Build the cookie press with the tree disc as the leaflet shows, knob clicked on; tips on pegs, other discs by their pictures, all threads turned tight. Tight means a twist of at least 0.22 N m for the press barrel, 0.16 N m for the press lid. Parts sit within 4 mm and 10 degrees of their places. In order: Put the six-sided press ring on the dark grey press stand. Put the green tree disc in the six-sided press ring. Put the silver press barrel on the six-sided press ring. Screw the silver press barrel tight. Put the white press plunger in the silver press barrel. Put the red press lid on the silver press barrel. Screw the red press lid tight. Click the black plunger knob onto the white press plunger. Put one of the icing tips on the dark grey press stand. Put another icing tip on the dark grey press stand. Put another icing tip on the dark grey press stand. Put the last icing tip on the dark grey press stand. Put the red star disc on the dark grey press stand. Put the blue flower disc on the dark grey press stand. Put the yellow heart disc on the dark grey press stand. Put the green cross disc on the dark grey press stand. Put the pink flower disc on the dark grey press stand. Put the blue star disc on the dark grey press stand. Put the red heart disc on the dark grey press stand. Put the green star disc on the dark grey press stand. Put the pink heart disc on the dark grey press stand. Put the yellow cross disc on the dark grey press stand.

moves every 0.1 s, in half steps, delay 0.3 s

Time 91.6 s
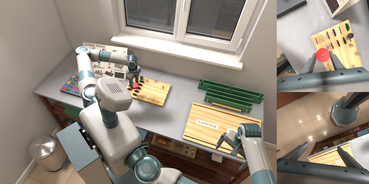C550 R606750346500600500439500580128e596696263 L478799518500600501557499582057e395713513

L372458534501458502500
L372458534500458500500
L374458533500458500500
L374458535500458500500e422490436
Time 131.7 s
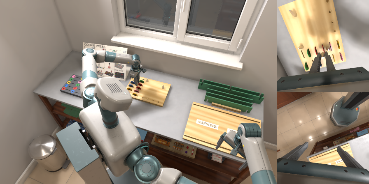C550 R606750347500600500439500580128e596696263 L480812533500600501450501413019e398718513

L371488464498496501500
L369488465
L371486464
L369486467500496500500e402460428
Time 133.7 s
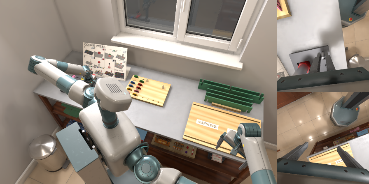C550 R606750347500600500439500579128e596696263 L395816511500600500457500410019e342695470

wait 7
L500510500501500502500
L500522500
L500528500
L500526500
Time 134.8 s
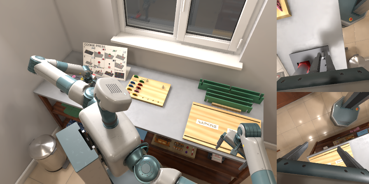C550 R606750347500600500439500580128e596696263 L395817510500600500457500410019e342695471

L499524498
L499520498
L499514496
L499506498
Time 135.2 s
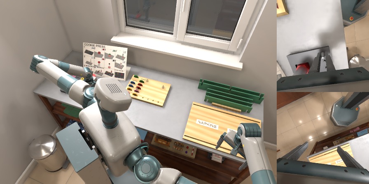C550 R606750347500600500439500580128e596696263 L395821511500600500457500410019e344697473

hold
hold
L499500498500500500511
hold
hold
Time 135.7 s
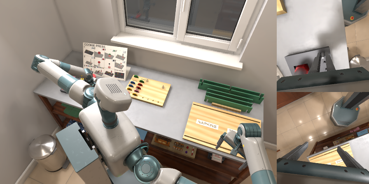C550 R606750347500600500439500579128e596696263 L395823511500600500457500410019e345697475

hold
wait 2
L500468500e487494482
L503436501e479486467
L517408504e478482466
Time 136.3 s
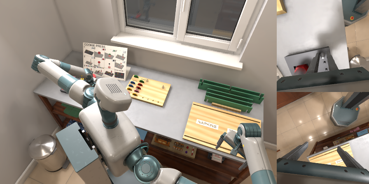C550 R606750347500600500439500580128e596696263 L395824511500600500457500410030e345697475

L536400510500498500500e488488479
L571424524500496500500
L600456537500494500500
L620482544498494501500
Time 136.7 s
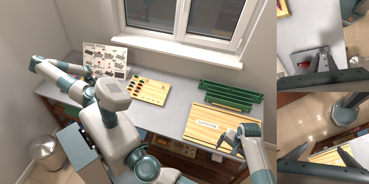C550 R606750347500600500439500579128e596695263 L396815511500600500457500410030e342695471

L625492546500494500500
L626496544500494500500
L625494542500494500500
L625494542499494498500
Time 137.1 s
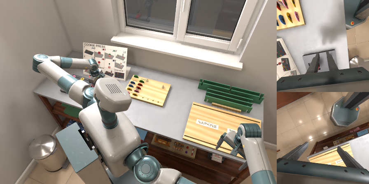C550 R606750347500600500439500580128e596695263 L414805518499600500460500408030e350699482

L624494545501494497500
L625496546502494499500
L627494546502494499500
L627494546502494499500e610532565
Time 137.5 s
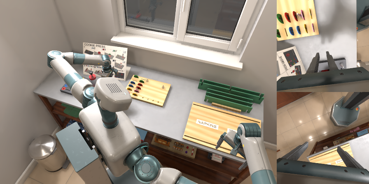C550 R606750347500600500439500579128e596695263 L436804526499600499463499407030e366707497

L626494544502494499500
L624494545502494499500
L624494545502494499500
L624494545502494499500
